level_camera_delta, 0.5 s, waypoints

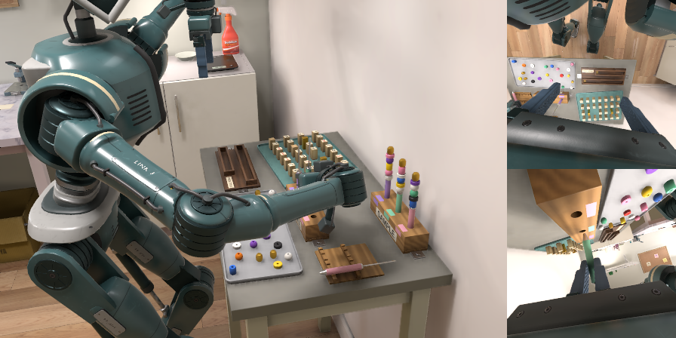R 91 567 1006, -27 40 88, -96 -8 -26, 11. L -133 353 1209, 0 100 0, 4 0 100, 110. Base. Camera 1478, -3 47 88, 100 6 0

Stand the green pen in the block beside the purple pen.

R496501510510491495495 L500500500 B500500500
